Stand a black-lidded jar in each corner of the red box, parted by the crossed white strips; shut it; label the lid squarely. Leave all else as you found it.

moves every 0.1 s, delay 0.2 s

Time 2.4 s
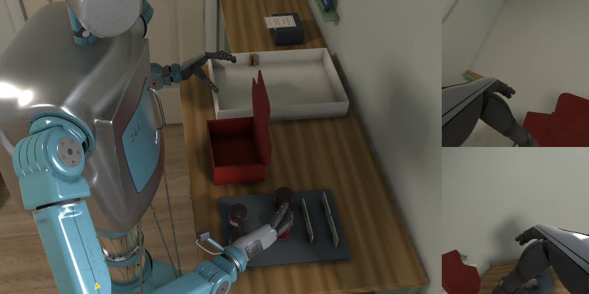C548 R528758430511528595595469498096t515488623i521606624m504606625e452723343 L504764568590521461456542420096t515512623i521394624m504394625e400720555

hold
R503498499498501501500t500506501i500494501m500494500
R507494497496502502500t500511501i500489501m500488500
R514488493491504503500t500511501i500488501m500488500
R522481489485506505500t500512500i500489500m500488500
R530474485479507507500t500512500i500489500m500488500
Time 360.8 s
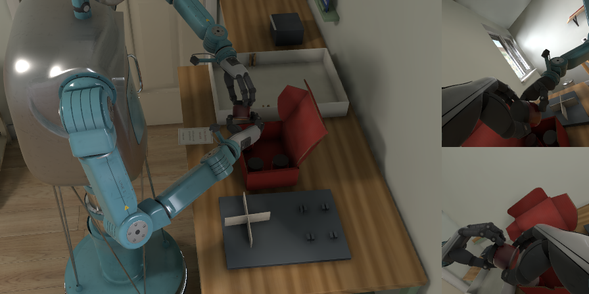C548 R517768523482517597598507517050t513515624i521581626m503580625e449762423 L517761531521579443450559563045t515486624i522425625m504426625e451715625

Rm500502500
Rt501497500i500500499m501500500
R500501499i500499500
R500501496t501498500
R501503491499500500500t501499500
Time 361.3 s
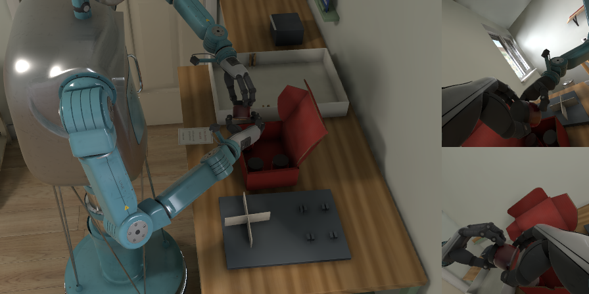C548 R517768523482517597598507517055t514513624i521583625m504582625e449762423 L517761531521579443450559563045t515486624i522425625m504426625e451715625

R502504485
R503506480498498498500
R505508477495495495500 L499500501
R508509478492491492500 L496501503501500500500
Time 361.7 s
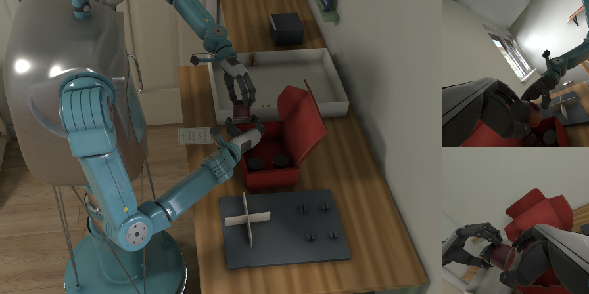C548 R518769518482518597598507517056t515511624i521582626m504582625e450760418 L517761531521579443450559563045t515486624i522425625m504426625e451715625

R509508482488487488500 L492503505502500500500
R509508487486484486500 L488504508504500500500
R509508492485483485500 L485506511505500500500
R508509499486485487500 L483507513506500500500
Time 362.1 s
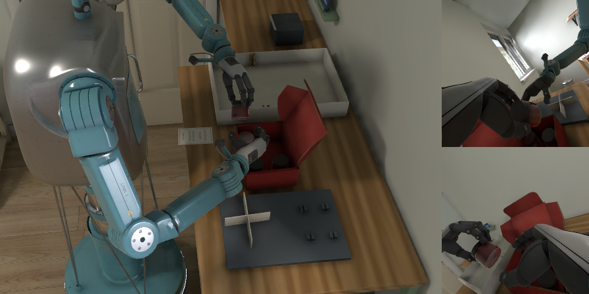C548 R521774509470537588594495534056t515511624i521582626m504582625e458756412 L514762533521581445450557565045t515486624i522425625m504426625e449714627

R507509506488487488500 L481507513506500500500
R505509514490490490500 L481507512505501501500
R504510520492491492500 L484506511505501501500
R503510523493492493500 L488505509504500500500
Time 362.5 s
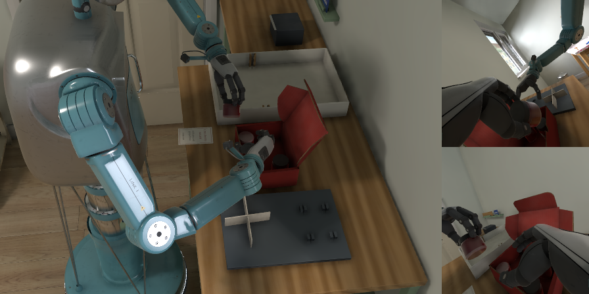C548 R524778510463555575585487551056t515511624i521582626m504582625e467753416 L508765538521585451450552569045t515486624i522425625m504426625e445709630

R503510524493493493500 L492503506503500500500
R502510524493493493500 L494502503
R502510524493493494500
R503510524493493493500
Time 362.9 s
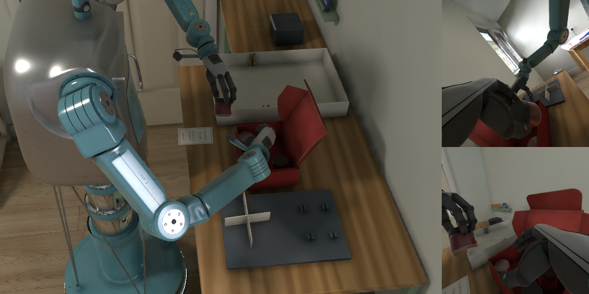C548 R525783520461567563576484563056t515511624i521582626m504582625e474752424 L503767541521587455450549572045t515486624i522425625m504426625e443706632

R503510524493493493500
R503509522494493493500
R502508520494494494500
R502507516495495496500
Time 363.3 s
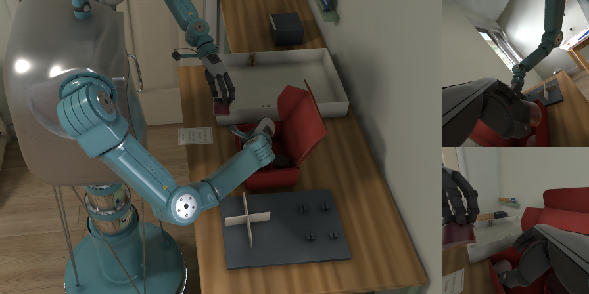C548 R525787528462575554568484571056t515511624i521582626m504582625e479751434 L503767541521587455450548572045t515486624i522425625m504426625e443706632

R501505511497497497500
R501502506
R500501502499499499500
hold
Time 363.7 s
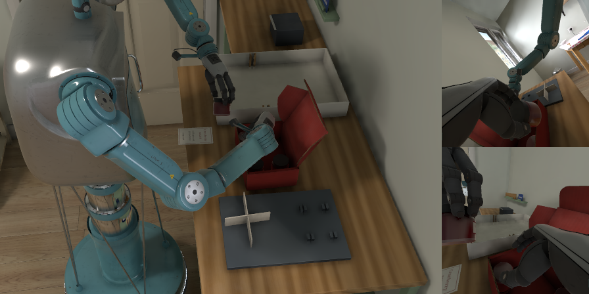C548 R526790534463580547563484576056t515511624i521582626m504582625e482749440 L503767541521587455450548572045t515486624i522425625m504426625e443706632

R500500500500500500500 Lt502483498
hold
hold
hold
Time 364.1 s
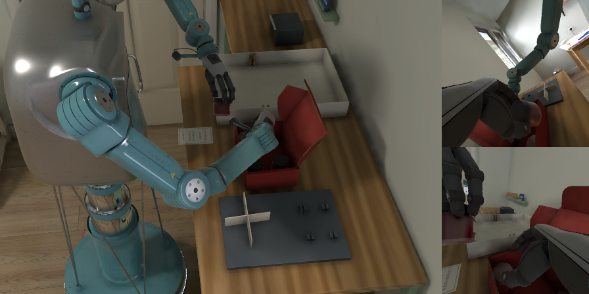C548 R526790534463580547562484577056t515511624i521582626m504582625e482749440 L503767541520587455450549572045t516486624i522425625m504426625e443706632

hold
Le497503501
hold
Le495506501
Le494509500
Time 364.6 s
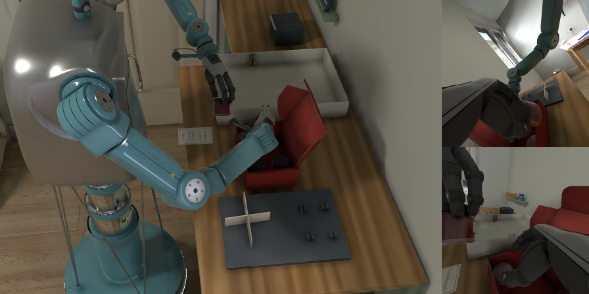C548 R526790534463580547563484576056t515511624i521582626m504582625e482749440 L503767541521587455450548572045t516486624i522425625m504426625e442707632

hold
Le493509500
Le490514500
Le488517499
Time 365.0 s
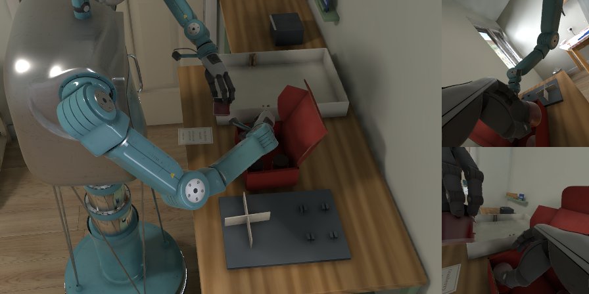C548 R526790534463580547563484576056t515511624i521582626m504582625e482749440 L503767541520587455450549572045t516486624i522425625m504426625e440711632

Le488518498
Le487519497
Le487521496
Le486523494
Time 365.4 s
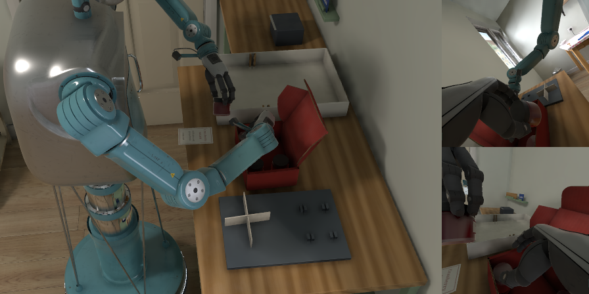C548 R526790534463580547563484576056t515511624i521582626m504582625e482749440 L503767541520587455450548572045t516486624i522425625m504426625e435718631

Le486524493
Le485525491
Le485527488
Le485529485
